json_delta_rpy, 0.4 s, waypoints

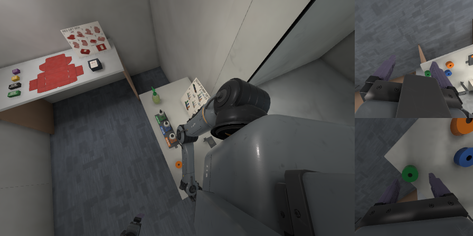R 40 38 92, 0 0 -100, 11 -99 0, 76. L 314 235 314, 0 0 -100, 0 -100 0, 94. Base. Head -80 66. Camera 170 -58 1072, 7 -40 -91, -98 -18 0

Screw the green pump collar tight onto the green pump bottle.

{"right": {"position": {"x": -8.2, "y": 13.0, "z": -4.8}, "rotation": {"roll": 0.1, "pitch": 0.0, "yaw": -0.2}}, "left": {"position": {"x": 0.2, "y": -0.4, "z": 0.0}, "rotation": {"roll": -0.1, "pitch": 0.0, "yaw": 0.0}}, "head": {"pan": 0.1, "tilt": 0.0}}
